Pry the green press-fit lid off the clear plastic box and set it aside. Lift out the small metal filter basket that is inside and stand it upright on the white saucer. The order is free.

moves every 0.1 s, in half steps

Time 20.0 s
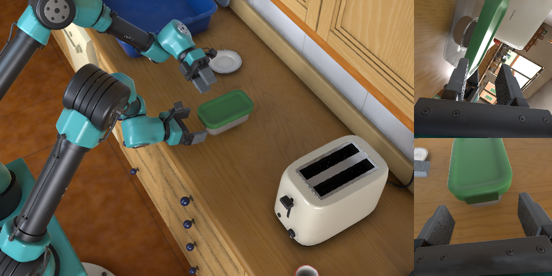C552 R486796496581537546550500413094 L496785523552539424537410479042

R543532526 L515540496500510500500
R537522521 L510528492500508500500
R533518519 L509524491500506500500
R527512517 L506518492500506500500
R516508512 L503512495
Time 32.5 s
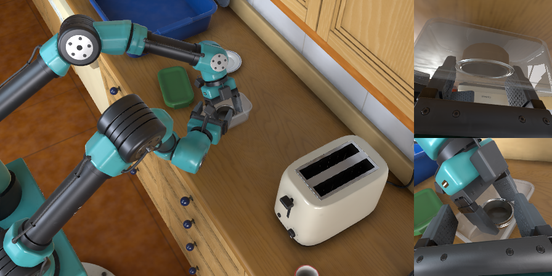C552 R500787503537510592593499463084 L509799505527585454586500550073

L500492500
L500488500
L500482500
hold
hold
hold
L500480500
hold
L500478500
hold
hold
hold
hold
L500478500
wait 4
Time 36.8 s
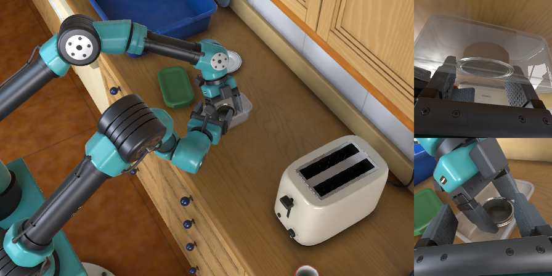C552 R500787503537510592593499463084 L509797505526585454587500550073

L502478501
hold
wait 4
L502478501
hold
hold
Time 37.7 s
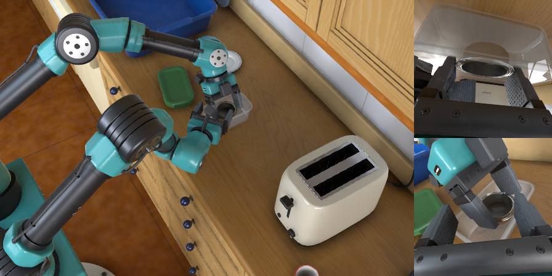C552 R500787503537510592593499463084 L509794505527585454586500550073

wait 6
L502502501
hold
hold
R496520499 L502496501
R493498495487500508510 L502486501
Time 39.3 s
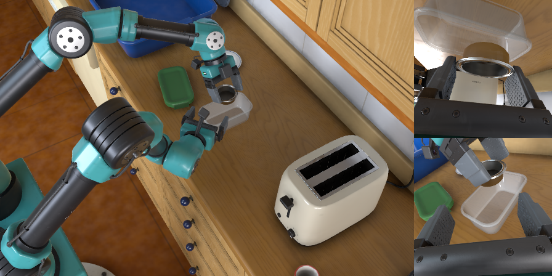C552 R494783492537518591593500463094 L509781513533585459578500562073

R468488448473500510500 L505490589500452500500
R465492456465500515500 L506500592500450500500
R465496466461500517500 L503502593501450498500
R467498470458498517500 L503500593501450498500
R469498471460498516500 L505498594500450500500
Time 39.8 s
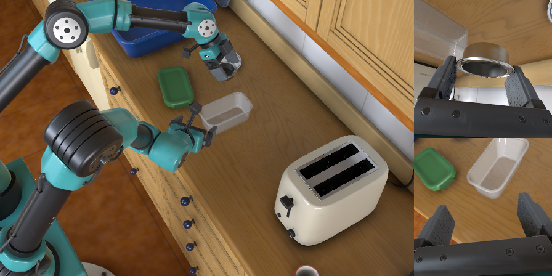C552 R485782481531552579593500463094 L511781539548585478541501591073

R476498476468500511500 L505500594500450500500
R484498484479500509500 L502502594501450498500
R491500491489500505500 L502512592501454498500
L502522592502456501500
L502540577502468501500
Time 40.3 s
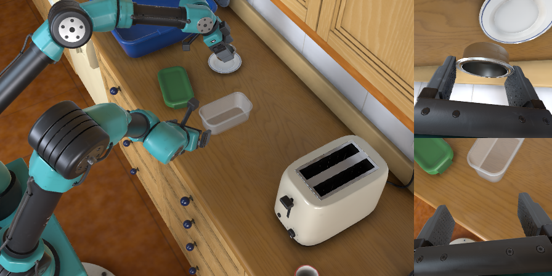C552 R482781477529564571593500463094 L512784564553585501498500600073

L501556564500478500500
L501554544501486498500
L500546532501492498500
L500526514
hold
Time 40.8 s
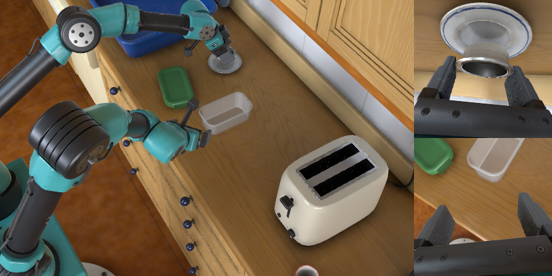C552 R482781478529564571593500463094 L512795573553585505489500599073

L500500500
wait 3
L501498498
hold
L498498499
hold
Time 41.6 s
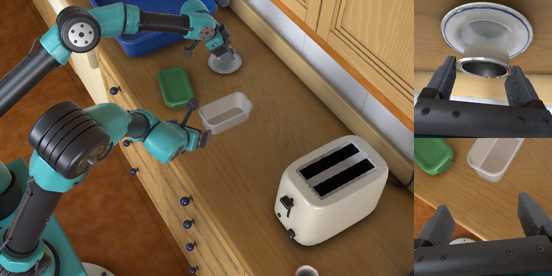C552 R482781478529564571593500463094 L512795573553584505490500599073

hold
hold
L501514498
L500528497
L498530499
L500520500
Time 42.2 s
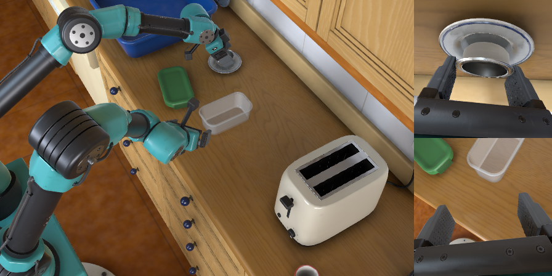C552 R482781478529564571593500463094 L512799573553585505489500599073

hold
hold
L500502500502500501510
hold
hold
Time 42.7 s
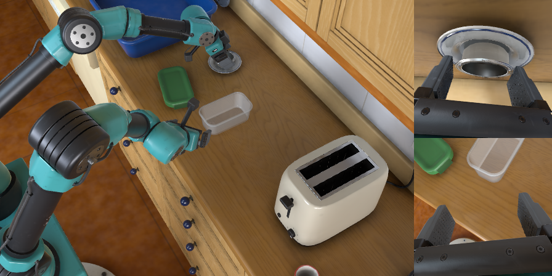C552 R482781478529564571593500463094 L512801573553585506489500599083

hold
L498496499
L491476499
L481452496500500500511
L471432489
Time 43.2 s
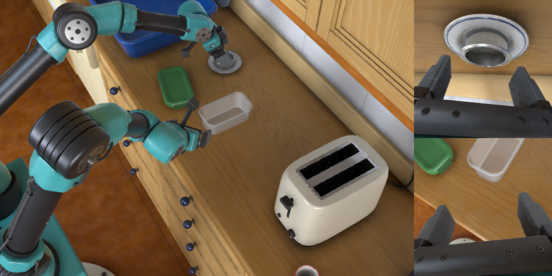C552 R482781478529564571593500463094 L509794572553585506489500599091

L462422481
L455416473
L454414468
L462430471
L472452480
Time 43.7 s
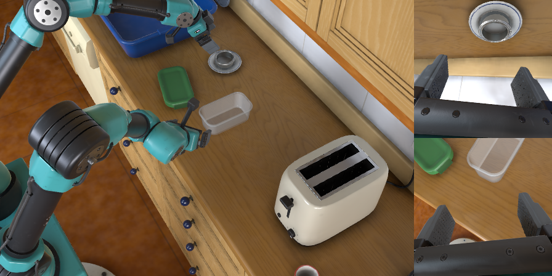C552 R482781478529564571593500463094 L498773565553585506489499599094

L485474490
hold
L500500500
hold
hold
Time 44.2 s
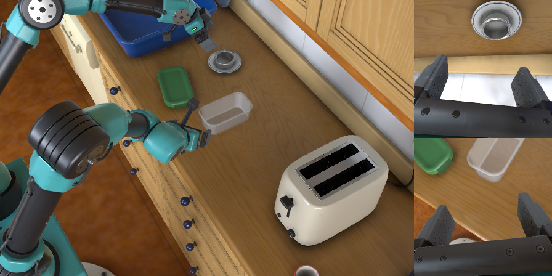C552 R482781478529564571593500463094 L496771564553585506489500599094

hold
hold
hold
hold
hold
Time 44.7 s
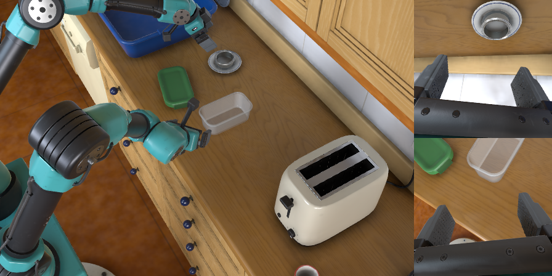C552 R482781478529564571593500463094 L496771564553585506489500599094

done
